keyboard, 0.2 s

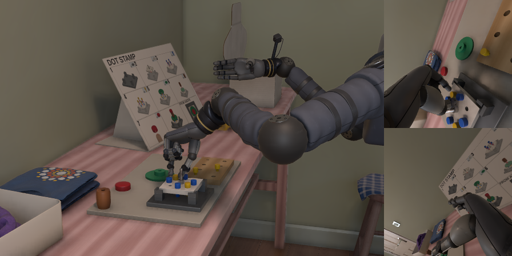R 130 302 1879, -53 -6 -85, -85 3 53, 96, tips 15 -12 123, 21 106 124, 4 106 125, -13 107 122, -28 104 102. L -42 488 1370, -26 92 -29, 78 2 -63, 9, tips 15 -30 125, 15 -62 126, 7 -45 65, -10 -42 57, -22 -41 52. Base. Camera 562, 0 26 96, 100 0 0

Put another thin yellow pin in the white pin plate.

L> z2 thumb 0 -1 0 index 0 -1 0 middle 0 0 2 ring 0 0 3 little 0 1 3
